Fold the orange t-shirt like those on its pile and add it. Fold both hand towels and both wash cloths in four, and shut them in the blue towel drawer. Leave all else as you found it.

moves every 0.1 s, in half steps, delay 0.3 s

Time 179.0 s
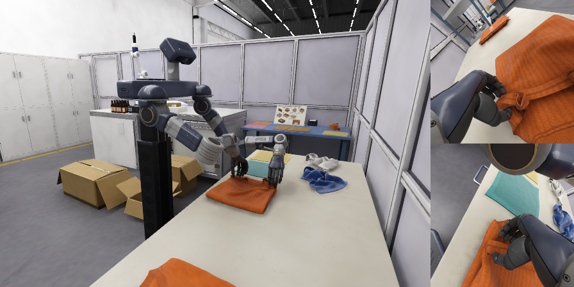C515 R531623554496600491562509578034t515522624i521571625m504571625r488571622l473574609e494563464 L575622527494599488536513592034t515478624i521429625m504429625r487428622l472427609e526590591

R526500554507500496500e518500542 L526498554507500496500
R524498548507500496500e517498539 L524498548507500496500
R519494535507500496500e511498528 L518494536505500497500
R511486523 L511488523504500498500
R505470515 L506474517
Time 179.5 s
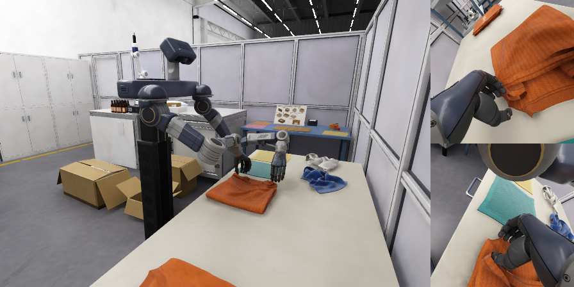C515 R538624568500600499563501578033t515523624i521571625m504571625r488571622l473574609e497564473 L583622541498600497537504593034t515478624i521429625m504429625r487428622l472427609e529587596

R503454512501500497500 L504458513
R503440510 L503446510
R499436507 L501442506
R499456503e512474501 L499462503
L497486499
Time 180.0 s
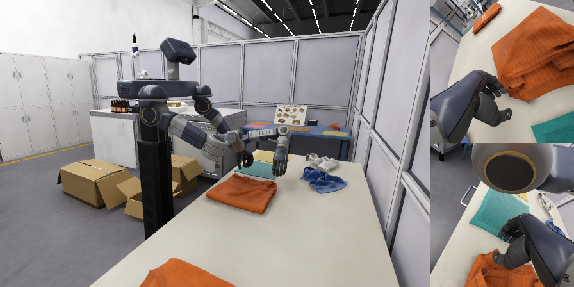C515 R541614573501600501563498578033t515523624i521571625m504571625r488571622l473574609e500561476 L585614546499600498537502593034t515478624i521429625m504429625r487428622l472427609e532584598

hold
hold
R495496476t500495500i500504500m500505500r500505500l500504500 L497488517502488499500t500505500i500495500m500496500r500495500l500495500
R491490455500498500500t500487500i500513500m500513500r500513500l500512500 L500476536502474499500t500513500i500487500m500487500r500488500l500486500
R489490445498496501500t500479500i500520500m500518500r500516501l500516500 L499472543502470499500t500519500i500481500m500483500r500486500l501484500
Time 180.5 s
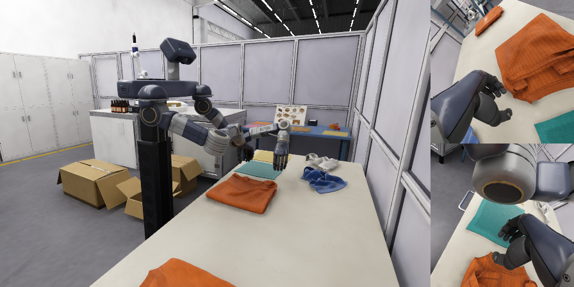C515 R541609573501600501563498578033t515523624i521571625m504571625r488571622l473574609e501557476 L585609546499600498537502593034t515478624i521429625m504429625r487428622l472427609e533583598

R489492445498494501500t500476500i500525500m500521500r500521500l500519497 L497474539500470500500i500486500m500485500r500486499
R492494446t500477499i500522499m500524500r500524500l500516494 L496476538500470500500l501496499
R492496448499496503500t500485498r500518499e481494456 L494478534502470499500l500497499
R494496447498496501500l500507496e479494457 L492480529502470499500r500498500
R493496445498496501500l499506497e477496458 L487484524502470499500
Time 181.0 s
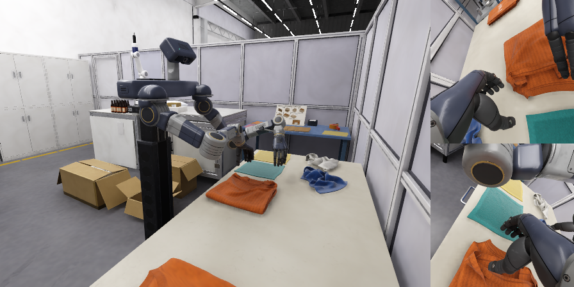C515 R540607560501600501560499580089t515495624i521601625m504597626r488597623l472597606e496558464 L586603557500600499511501599071t515496624i521410625m504410626r487410621l473410609e528587603

R493498445498496501500l499506497e473498460 L485486519500472500500
R493498445500496500500t500499500e472498460 L480488514500472500500
R494500447e470500461 L478490511497470499500
R494504447e470502466 L478494509497470499500
R496504446500498500500 L476494510497472499500
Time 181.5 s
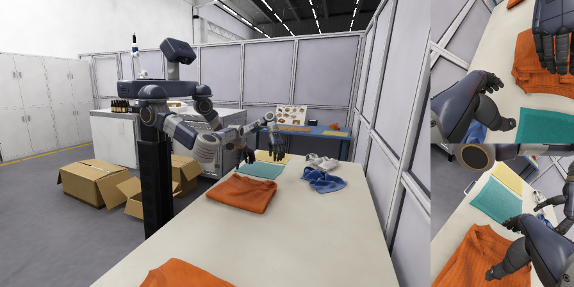C515 R538606545500600500557500582096t515488623i521605624m504606626r488607622l472604602e490557453 L583599563500600499483501599073t515497624i521410625m504409626r487409621l473407608e521591604

R496506446 L474492511496472497500
R496510446 L475494512496470497500
R496510446498498501500 L475494512496470497500
R498512445 L475494512497472499500
R498514445500498500500e468502476 L474496511497472499500
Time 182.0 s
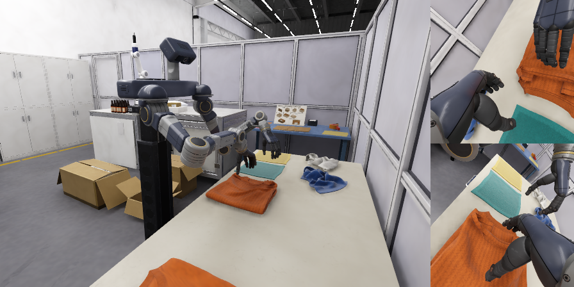C515 R538608530501600500556499583096t515488623i521605624m504606626r488607622l472604602e480558444 L577597566503600496456505590073t515497624i521410625m504409626r487409621l473407608e510597603

R498516445e466502476 L474498511496470497500
R499514447500498500500 L474498511496472497500
R498508468 L481498507497484499500
L493498504
R500500500
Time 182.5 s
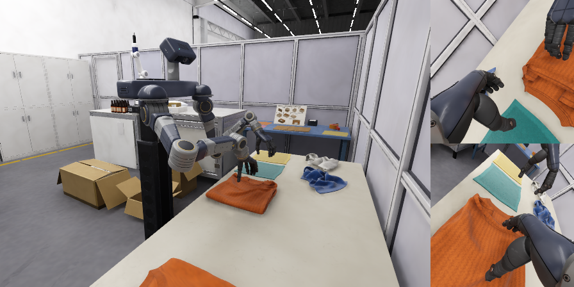C515 R538612515500600500554500584096t515488623i521605624m504606626r488607622l472605602e471559437 L570597569506600494433509574073t515497624i521410625m504409626r487409621l473407608e499602599

hold
hold
hold
R496520500
R496540502
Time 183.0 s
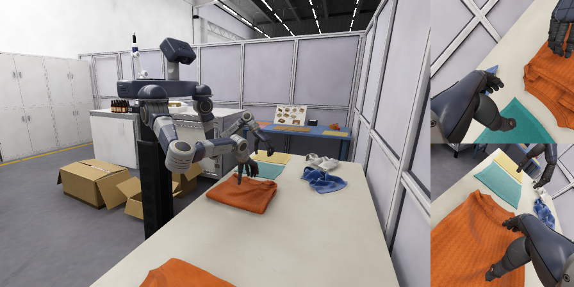C515 R538613514500600500554500584096t515488623i521605624m504606626r488607622l472605602e470560437 L570597570506600493432509573073t515497624i521410625m504409626r487409621l473407608e498602599

R498548501
R498546501502500499500
R497546499e493520508
R499542498e497514508
R498526501
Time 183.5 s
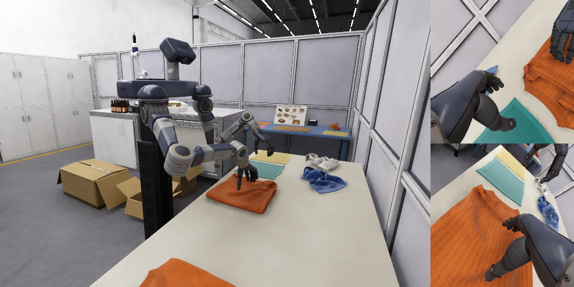C515 R537622514500600501554499584096t515488623i521605624m504606626r488607622l472605602e468565439 L570597570506600493432509573073t515497624i521410625m504409626r487409621l473407608e498602599

R498508501
hold
hold
R498502501
R498506501
R498508501
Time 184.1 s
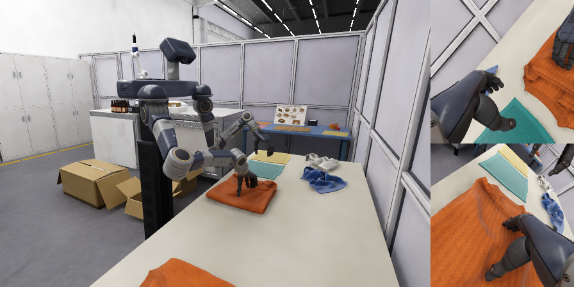C515 R538628514500600501554499584096t515488623i521605624m504606626r488607622l472605602e468567440 L570597570506600493432509573073t515497624i521410625m504409626r487409621l473407608e498602599

R497506499
R497504499
hold
hold
R494502492498514501500
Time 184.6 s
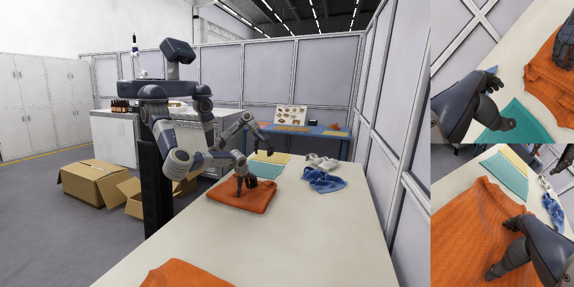C515 R538630514501600501554499584096t515487623i521605624m504607625r488607622l472605602e467568440 L570597570506600493432509573073t515497624i521410625m504409626r487409621l473407608e498602599

R488502484498526501500
R483502479500530500500m499499500
R483502479500532500500m499498500
R484500481498532501500m499497500
R484500481498532501500i499500500
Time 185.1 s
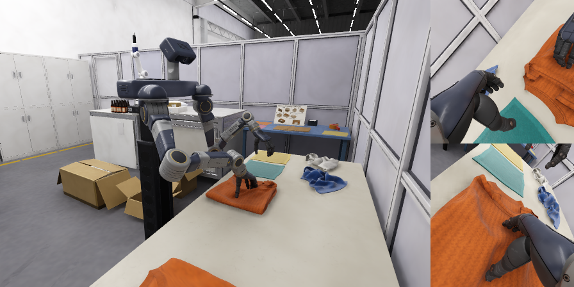C515 R536630512501600501566499575096t515488623i521606624m505608625r488607622l472605602e462569438 L570597570506600493432509573073t515497624i521410625m504409626r487409621l473407608e498602599

R482502482498532501500e465522501
R481502485500532500500m499497501e467522505
R481500485501532502500e465528510
R481500485499530503500
R481502485498530501500i501500500
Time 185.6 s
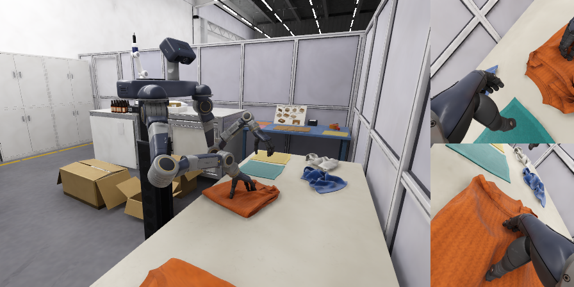C515 R532630507501600501585498553096t515488623i521606624m504607625r488607622l472605602e452575439 L570597570506600493432509573073t515497624i521410625m504409626r487409621l473407608e498602599

R480502487498532501500t501500500
R480502487498532501500
R479502488500532500500
R478502491501532502500
R476502492499532503500
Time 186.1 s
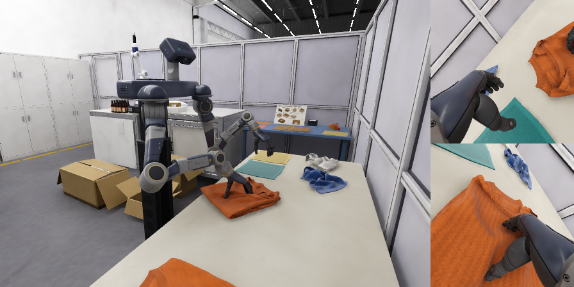C515 R527630503501600500597499526096t515488623i521605624m504607625r488607622l472605602e442584444 L570597570506600493432509573073t515497624i521410625m504409626r487409621l473407608e498602599

R472502494498532501500i500501499
R471502494498532501500
R469502495499532503500i500502499m500497500
R469502495501530502500m500497501
R467502496501530502500i500505499
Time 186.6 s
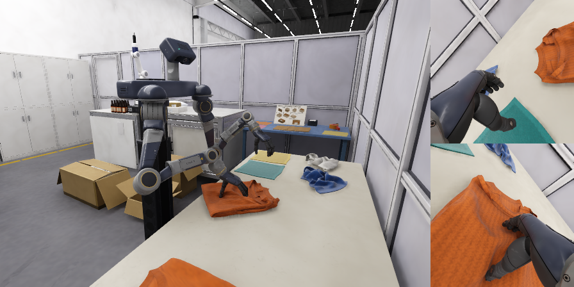C515 R521630501502600500600498497096t515488623i521603625m504606625r488607622l472605602e434591452 L570597570506600493432509573073t515497624i521410625m504409626r487409621l473407608e498602599

R465502497499532503500i500505498m500498501
R464502500499532503500
R465502501499532503500i500501500m500498500
R463502502500532500500i500499501
R465502501500528500500
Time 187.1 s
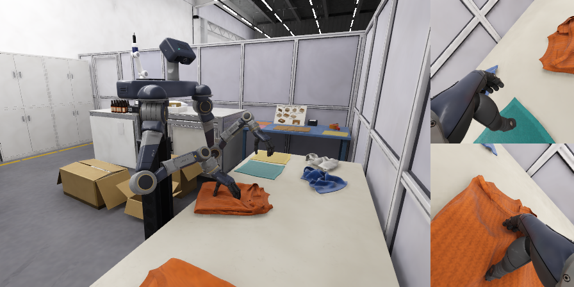C515 R513630500501600500595499468096t515488623i521607623m504606626r488607622l472605602e429594457 L570597570506600493432509573073t515497624i521410625m504409626r487409621l473407608e498602599

R478500500501518502500m499499500
R489500501
Rt500501500
hold
hold
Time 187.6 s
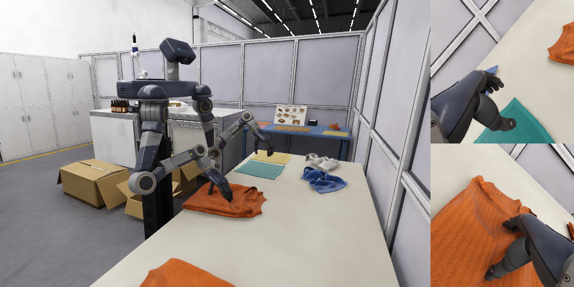C515 R507630501501600500587499450096t515488623i521605625m504606625r488607622l472605602e427596460 L570597570506600493432509573073t515497624i521410625m504409626r487409621l473407608e498602599

hold
Rt500501500
hold
Rt500499500m499499501
hold
hold
Rm499499500
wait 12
Rt501500500m500499500
hold
hold
hold
hold
Rt500501500
Rm500500501
R498502501500502500500
R496502502500510500500t500501500
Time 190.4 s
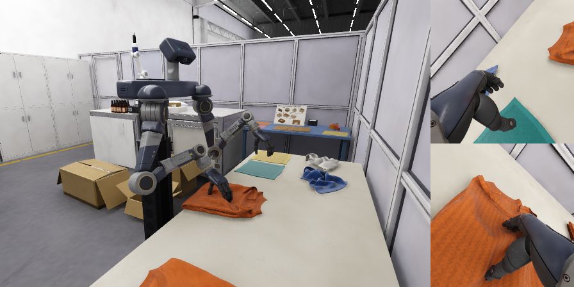C515 R506630501501600500587499450096t515488623i521605625m504606625r488607622l472605602e428596460 L570597570506600493432509573073t515497624i521410625m504409626r487409621l473407608e498602599

R492502502500516500500t501502500m499499500
R492502502501518502500t501503501
R495502503501518502500
Rt501502500m499498500
R496500500
hold
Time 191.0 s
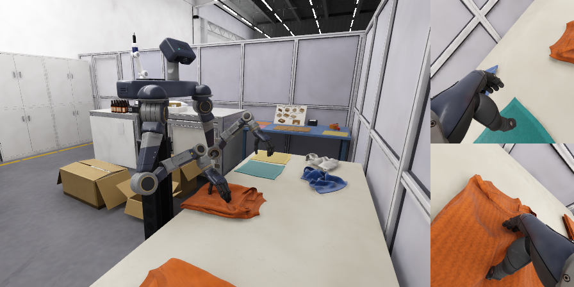C515 R506630501501600500580499440096t515491623i521605625m504607625r488607622l472605602e428598464 L570597570506600493432509573073t515497624i521410625m504409626r487409621l473407608e498602599

hold
hold
R498464501499498498500t500512503i500493501m499492500r500493500l500495503 L490500485496500497500t500498500i500501500r500503500l500502501
R498428501496496497500t499511502i500488501m500487500r500488500l500491505 L481500469496500495500t500491500i500504500m500502499
R497424499495492494500m500488500r500488500l500491505 L474500461492498493500t500497500i500502500m500503500
R498440496495488489500i500494498m500489500r500489500l501491504 L474500455491498491500t500492500i500505500
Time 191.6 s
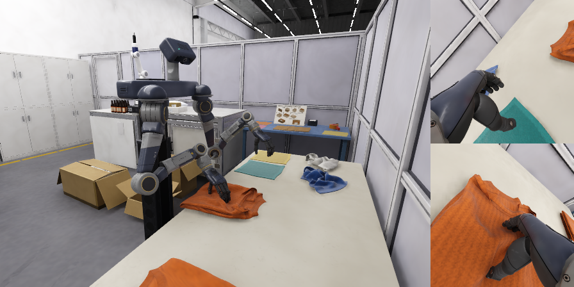C515 R505629501501600499579499439096t516492623i521604625m504606625r488607622l472604602e429598465 L570597569506600493432509573073t515497624i521410625m504409626r487409621l473407608e497603598

R504452485492484484500t500501499i500500499m500495500r500495500l501496502e495484467 L472502451490496489500t500503500i500499500
R509460473490480480500t500502499i500496499m500496500r500496500l500497501e487470442 L472506447488496488500t500503500i500499500
R516466459489480478500t500503500i500497500 L470510443488496488500
R521470447491480478500t500513500i500491500m500495500 L470514439488496488500
R527474433491478478500t500501500i500499500m500499500 L468518435487494486500
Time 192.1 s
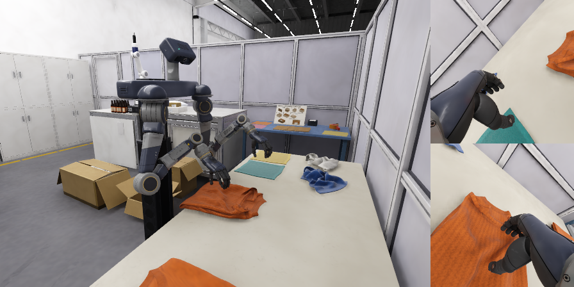C515 R507612499511599494585487449073t515503625i521592625m504590625r488591622l473591608e429596461 L564597557515598485431521570064t515492624i521413625m504412626r487411621l472409609e483605593

R532480424489478478500i500501500 L467520432488494486500
R538486414489478478500 L464520426488496486500e414482489
R539492412492480479500 L467522427488496488500
R525494441496488487500 L480514454492496493500
hold
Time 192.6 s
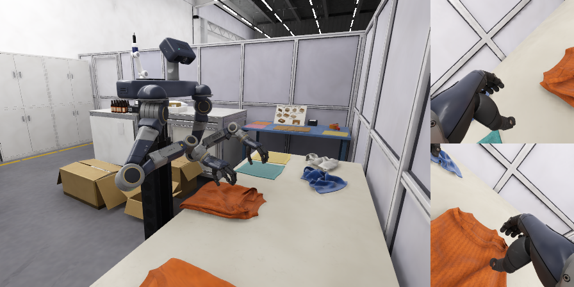C515 R515605482533594489589466469066t515507624i521587625m504588625r488589622l473588609e417576439 L556602539527593476432536564067t515494624i521412625m504412626r487411621l472409609e460602589

L499500503
hold
R499500503
hold
L499500503
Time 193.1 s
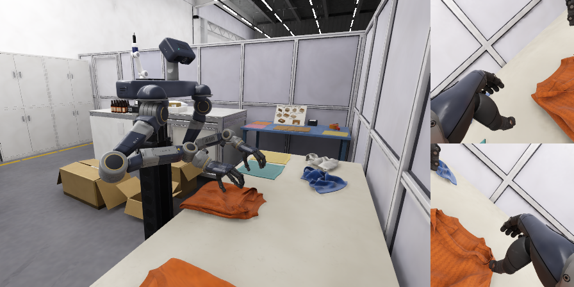C515 R520604471541591489588458477067t515506624i521588625m504588625r488589622l473588609e412570436 L552604530531591472432542560067t515494624i521412625m504412626r487411621l472409609e455600588

R499500503 L502500504
R500500504
hold
hold
hold
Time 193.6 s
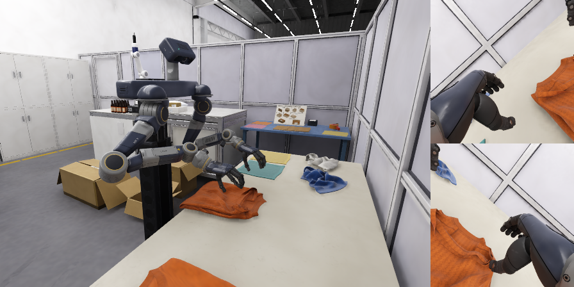C515 R520604471541591489588458476067t515506624i521588625m504588625r488589622l473588609e412570436 L553604531531591472432542560067t515494624i521412625m504412626r487411621l472409609e455601588

B497499500
B489498500
B478495500
B466492500
B456490500
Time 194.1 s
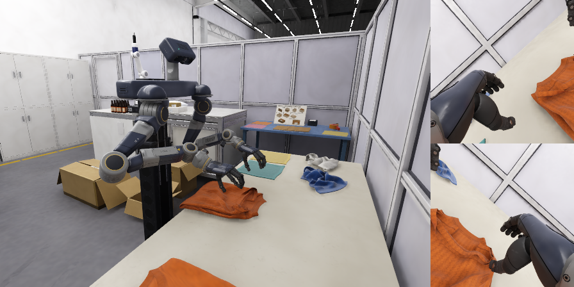C515 R519605472540591489588458476067t515506624i521588625m504588625r488589622l473588609e410570437 L552605531531591472432542560067t515494624i521412625m504412626r487411621l472409609e453601589

B448489500
B443487500
B439486500
L501500502 B437486500
B438486500
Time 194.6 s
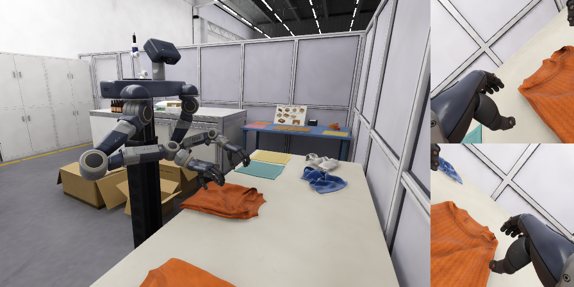C515 R493604478541591489588458476067t515506624i521588625m504588625r488589622l473588609e385570443 L526604537531591472432542560067t515494624i521412625m504412626r487411621l472409609e428600595

B442487500
B448488500
B455490500
B465492500
B475494500
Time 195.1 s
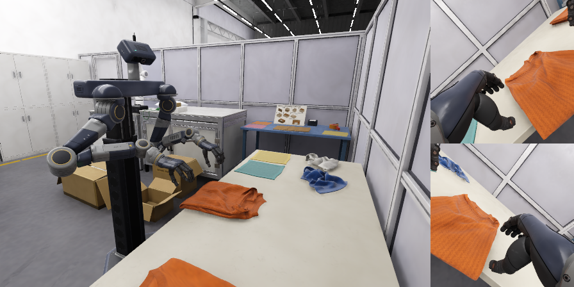C515 R460604486541591489588458477067t515506624i521588625m504588625r488589622l473588609e353570450 L493604545532591472432542560067t515494624i521412625m504412626r487411621l472409609e396601602

B487497500
hold
hold
B500500500
Re484526526
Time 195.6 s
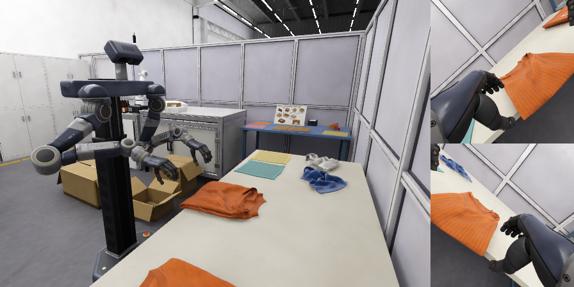C515 R449604488541591489587458476067t515506624i521588625m504588625r488589622l473588609e342570453 L481604548532591472433542560067t515494624i521412625m504412626r487411621l472409609e385601605

Re467550552
Re467556565
Re473552567
Re478550569
Re483546571
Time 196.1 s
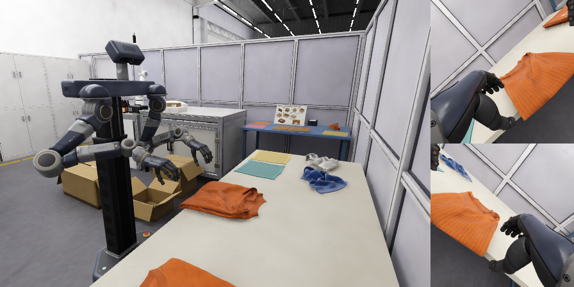C515 R449604488541591489588458476067t515506624i521588625m504588625r488589622l473588609e336578462 L482604548532591472432542560067t515494624i521412625m504412626r487411621l472409609e385600605

Re486542571
Re491534567
hold
Re498508514
hold
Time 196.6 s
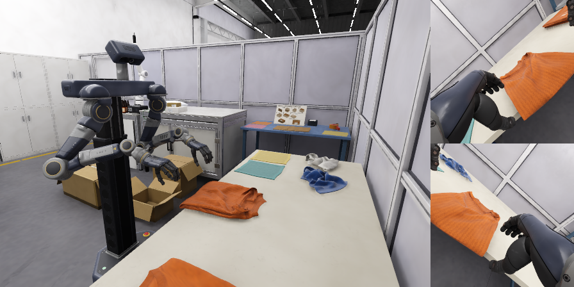C515 R449604488541591489588458477067t515506624i521588625m504588625r488589622l473588609e332590481 L482604548531591472432542560067t515494624i521412625m504412626r487411621l472409609e385600605

hold
R498498501
hold
R501496502
R505492502499500498500
R510486502499498494500
